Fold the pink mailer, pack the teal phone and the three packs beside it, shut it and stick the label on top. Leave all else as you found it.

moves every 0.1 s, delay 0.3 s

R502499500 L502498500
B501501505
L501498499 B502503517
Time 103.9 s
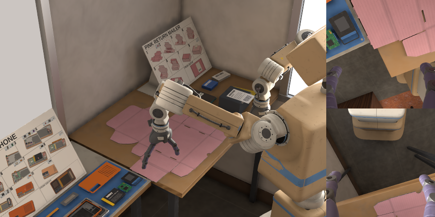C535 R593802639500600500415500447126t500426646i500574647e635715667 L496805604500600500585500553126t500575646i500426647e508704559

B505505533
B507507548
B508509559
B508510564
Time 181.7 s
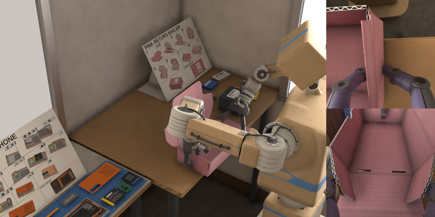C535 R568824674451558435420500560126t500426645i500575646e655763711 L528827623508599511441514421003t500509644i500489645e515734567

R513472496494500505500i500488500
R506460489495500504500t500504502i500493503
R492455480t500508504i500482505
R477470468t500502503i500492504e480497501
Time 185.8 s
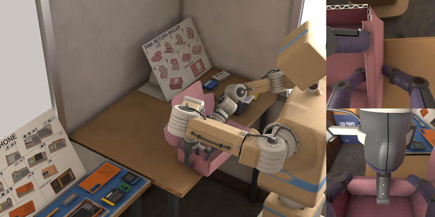C535 R531813625444548432423500564091t500446646i500553646e621773693 L528827623508599511440514421003t500508644i500488646e515733567

hold
Lt500486493i500517493
Lt500490495i500512496
R503511500 Lt500492496i500509497
R503514500t500503500 Lt500494497i500507498
R503517500 Lt500495498i500506498
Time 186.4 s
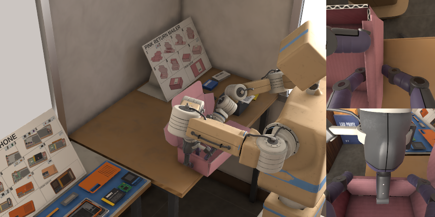C535 R531812625444548432423500564091t500445646i500553647e621773693 L528827623508599511440514421003t500508644i500488646e516733567

Lt500496499i500505499
Lt500496499i500504499
Lt500497499i500503499
Rt500504501
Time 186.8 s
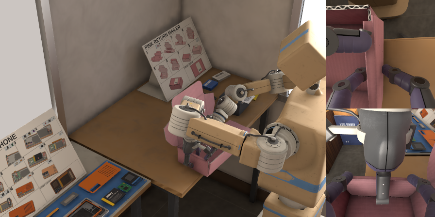C535 R531813625444547432423500564091t500445646i500553647e621773693 L528827623508599511440514421005t500509645i500487646e516733567

Li500503499
Lt500497499
hold
Li500502499
Lt500498499
R503515501t500505501 Lt500499500i500501500
R503514501 Lt500501500i500499500
R503512500 Lt500503500i500497500
R503511500 Lt500503500
hold
Lt500503500i500501500
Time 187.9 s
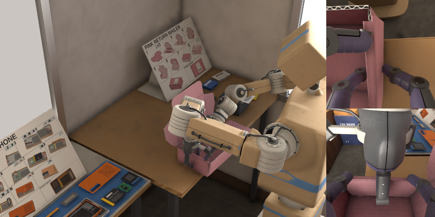C535 R531813625444547432423500563091t500446646i500553647e621773693 L528827623508599511440514421007t500510646i500486647e516733567

Rt500505500 Lt500503500i500501500
hold
hold
hold
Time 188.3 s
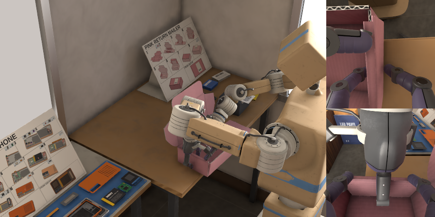C535 R531813625444547432423500563091t500446646i500554647e621773693 L528827623508599511440514421013t500514646i500484647e516733567

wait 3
Ri500498501 L501499500
hold
hold
Lt500502500i500498500
Ri500498500 L501498499500501500500t500506500i500494500
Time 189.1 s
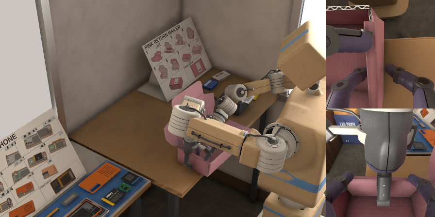C535 R531813625444548432423500563091t500447646i500554647e621773693 L528827623508599511440514421014t500516646i500485647e516733568

L502498499500502500500
Rt500505501 L502498499500503500500
L501496499500503500500
L501483499
Ri500497501 L501469499501499499500
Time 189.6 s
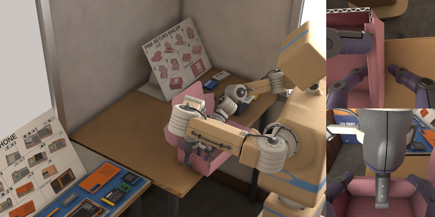C535 R531813625444547432423500563091t500446646i500554646e621773693 L529827623509599511438514422024t500521646i500480647e516733568

L499459497503492494500
L496457494505484489500
L493473491506478484500
L491490489505473480500
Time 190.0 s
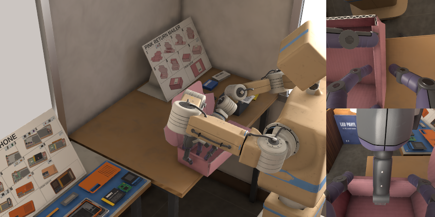C535 R531813625444547432423500563091t500446646i500554646e621773693 L529817623510599512439516422026t500521646i500479647e515729566

Rt500504501 L489499487505471478500e485520456
Re498499500 L490500487505472478500
R503511501i500496501 L492500487505472478500
L492502489504472477500
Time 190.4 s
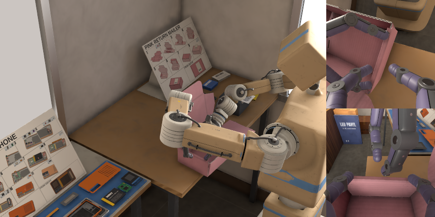C535 R531813625444548432423500563091t500447646i500554647e621773693 L526808620528592527476533409026t500521646i500479647e509728550

Ri500497500 L495509493503476474500
Rt500505500 L498514497502480471500
L499516499501482469500
L501517499501482469500
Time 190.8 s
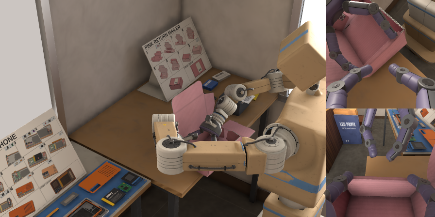C535 R531813625444548432423500563091t500446646i500553647e621772694 L522808615542578547528538412026t500521646i500479647e505738531

L501516499502483472500
L501514500502486475500
Ri500496501 L501511500501489481500
L502506500501493488500
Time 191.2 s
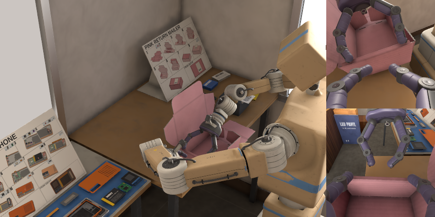C535 R531813625444548432423500563091t500446646i500553646e621772694 L522815615557554562565517426026t500522646i500479647e507753525

L502503500501496494500
hold
hold
hold
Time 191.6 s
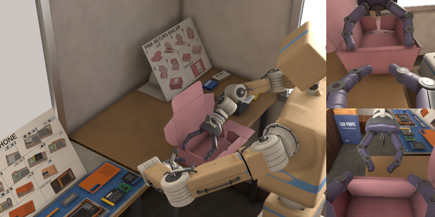C535 R531813625444548432423500563091t500446646i500553646e621772694 L522819615559538571577500436026t500522646i500479647e511763522

hold
Rt500506500
hold
L501498501
Rt500506501i500495501
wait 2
Lt500504502i500496501
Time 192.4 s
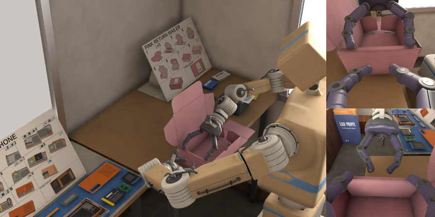C535 R531813625444548432423500564091t500446646i500554646e621772694 L523819615559537572577500436026t500522646i500479647e511764522

Lt500525504i500475503
Lt500554497i500447498
Lt500566485i500429485
Lt500554480i500441480
Lt500532482i500463481
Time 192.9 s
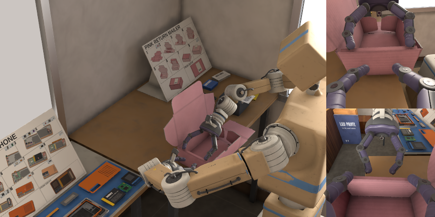C535 R531813625444548432423500564091t500446646i500553646e621772694 L523819616559537572577500436051t500535649i500467649e511764522

Lt500514490
Lt500505495i500494495
Lt500503496
Lt500501497
